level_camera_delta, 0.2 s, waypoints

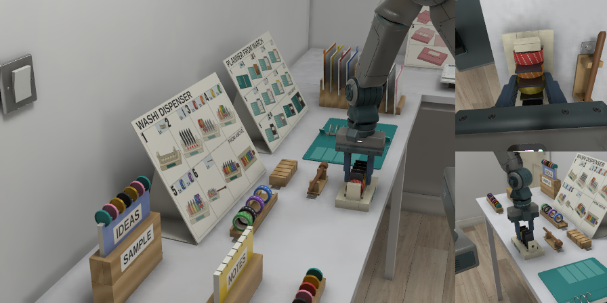R 314 681 1460, 0 100 1, -94 0 34, 41. Camera 1515, 0 38 92, 100 1 0

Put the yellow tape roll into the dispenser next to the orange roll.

R500507500500500500460
